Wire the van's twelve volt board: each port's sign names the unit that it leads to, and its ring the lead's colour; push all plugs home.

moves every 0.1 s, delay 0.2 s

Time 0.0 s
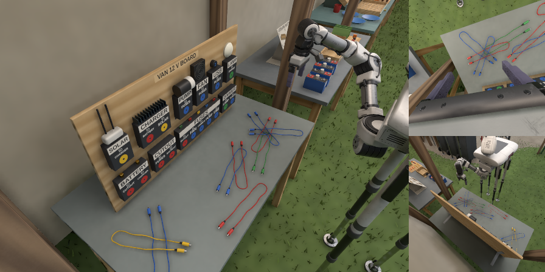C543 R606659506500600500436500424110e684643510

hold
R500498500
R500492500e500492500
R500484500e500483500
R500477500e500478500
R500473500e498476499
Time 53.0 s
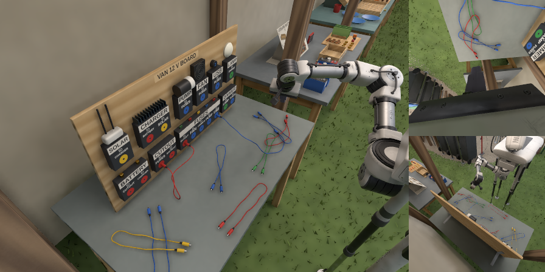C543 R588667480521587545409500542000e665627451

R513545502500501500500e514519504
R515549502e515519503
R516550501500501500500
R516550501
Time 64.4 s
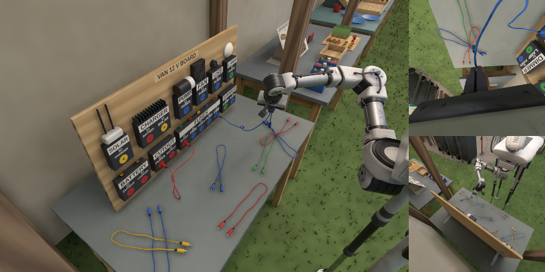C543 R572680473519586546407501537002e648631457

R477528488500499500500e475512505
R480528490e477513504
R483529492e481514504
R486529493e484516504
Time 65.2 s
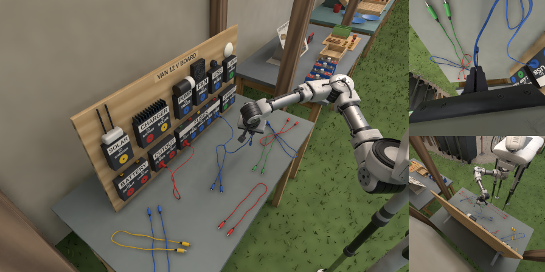C543 R555705464519586547407501536002e629643460

R491524486e486514501
R491523484e485512500
R492522482
R493521481
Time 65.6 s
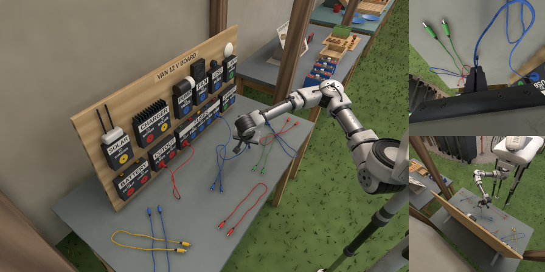C543 R550716459519586547407501536002e622649460

R493520482
R493520482
R493520482
R493520482e484511496
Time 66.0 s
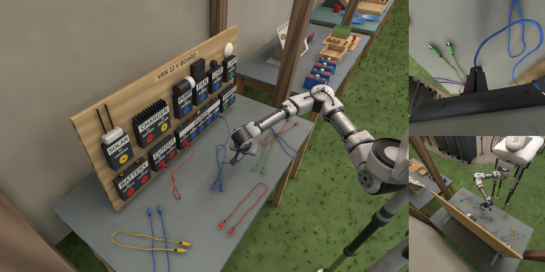C543 R547725451519586547407501536002e615655460

R494520483e486508496
R494519483
R494518484
R494516486500500501518
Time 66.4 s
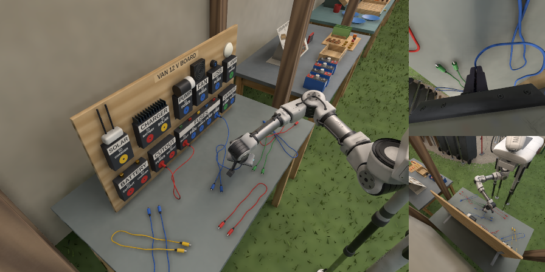C543 R544734444519586547407501536002e608659458

R497510491
hold
hold
R500498500
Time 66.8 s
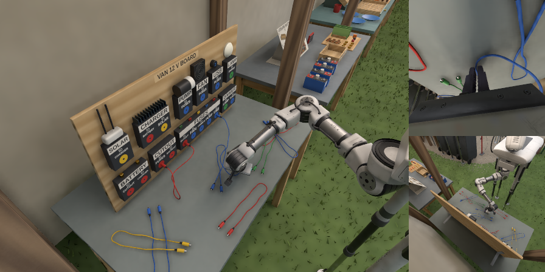C543 R542739439518586547407500536019e605663457

R500489500
R500480502
R503478510
R507481519500500500504e516485505
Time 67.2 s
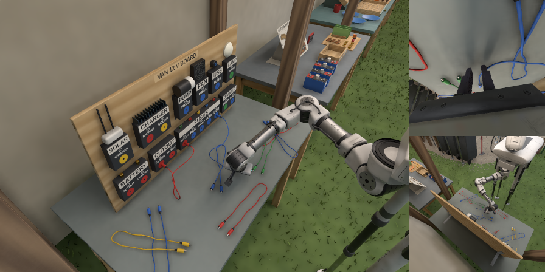C543 R542736439518587547407500536020e606661457

R510486527e522486507
R512492531499500499506e523492507
R512495534e525493507
R512495533500500500504
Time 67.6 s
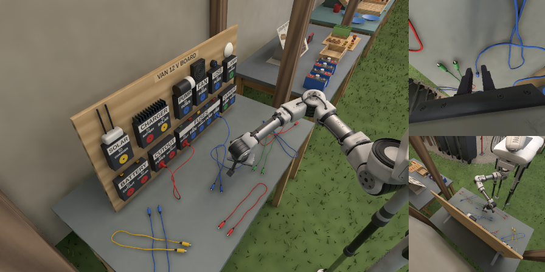C543 R546729448518587547407500536020e615656460

R510495528
R508496521
R504498512
R502499506
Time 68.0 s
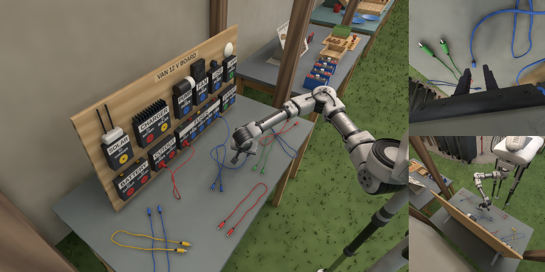C543 R551727461518587546407500536028e623654462

R500500502
hold
hold
hold
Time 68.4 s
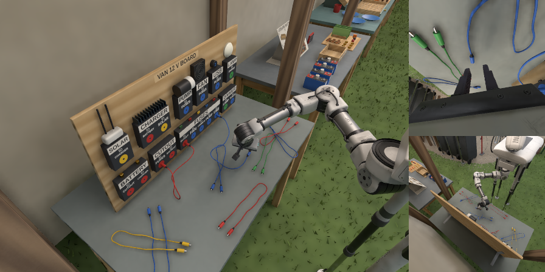C543 R551727463518587546407500536028e624654462

R505508504500505500500
R510517508500509500500
R511523510500511500500e502511502
R510524509500510500500e500510501
R506522506500506501500
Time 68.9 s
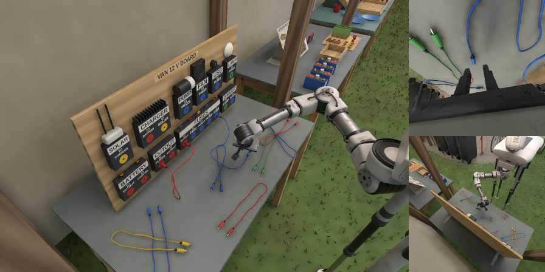C543 R554731465522587545410500544028e625657462

R503518503500502500472
R502510501
hold
R500500500
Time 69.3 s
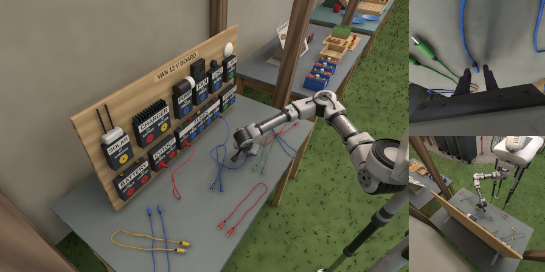C543 R556740467526587543414500551028e625661463

hold
hold
R500498500
R500486500500498500500
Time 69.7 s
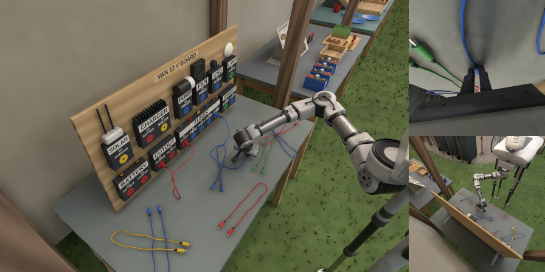C543 R556740468525587543414500551011e625661463

R499471502500495500500
R496458509500488500500e513472499
R493451517500480500500e519466498
R491449523500474500500e525467497
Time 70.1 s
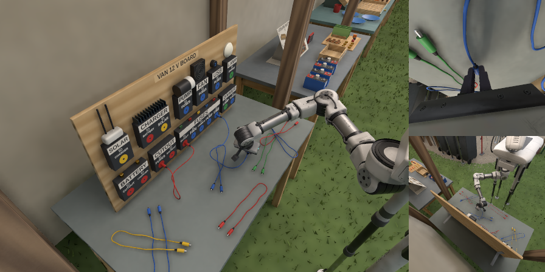C543 R556732468523587544411500546011e628655462

R489452526500471500500e528474497
R488453527500469500500e528478496
R488453527500469500500e528483496
R488453527500469500500e526487496
